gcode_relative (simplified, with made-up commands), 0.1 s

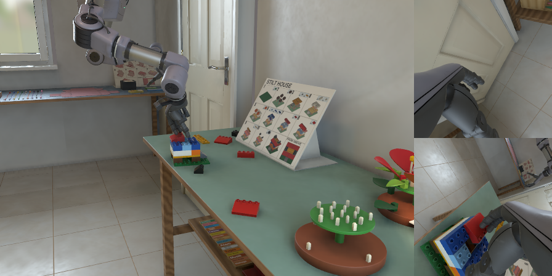R 313 -497 110, 38 8 -92, -35 94 -7, 73, tips 15 2 124, 24 90 126, 5 91 125, -11 40 66, -27 38 59. L 218 359 152, -47 26 -85, -88 -3 48, 96, tips 15 12 123, 26 -105 124, 5 -106 125, -16 -106 122, -39 -101 104. Base. Camera 254 -1757 428, 11 96 -26, 99 -12 0

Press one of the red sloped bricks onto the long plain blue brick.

T1 G91 G1 X0.0 Y0.2 Z0.6 A0.0 B0.0 C0.0 S72.7
T1 M100 (index) -0.1 0.7 -1.1
